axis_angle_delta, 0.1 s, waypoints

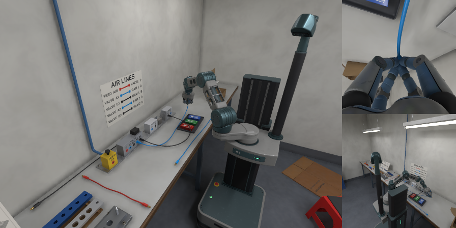R -265 -564 126, -55 -25 -80, -23 -87 43, 0, tips 0 -12 160, 15 0 159, 0 7 157, -9 0 158. Base. Camera 1150 93 822, -76 -45 -47, -51 86 -1

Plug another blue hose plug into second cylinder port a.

position: 1.2 3.4 6.2; rotation: 0.03 -0.05 1.00 13.8; gripper: 0.0; thumb: 0.0 4.0 -3.2; index: -5.3 0.0 -5.0; middle: 0.0 -4.6 -4.7; ring: 4.8 0.0 -4.9
base: 0.0 0.0 0.0
